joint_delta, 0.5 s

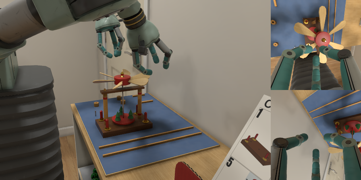R joints 120 52 -104 124 -120 82 108, 509 -201 290, 52 16 -84, -50 85 -15, 43, tips 0 -30 146, 25 15 147, -26 15 147. L joints 103 25 -77 111 -114 106 -6, 445 16 296, 15 -25 -96, 46 -84 29, 20, tips 0 18 146, 15 -9 146, -16 -8 146. Torso joints 366. Base. Camera 179 -814 447, 37 87 -32, 92 -39 0

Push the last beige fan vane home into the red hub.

R500500500499500500499501t500500500i500500500m500500500 L534563516520541530455500t500499500i500500500m500500500 B500500500
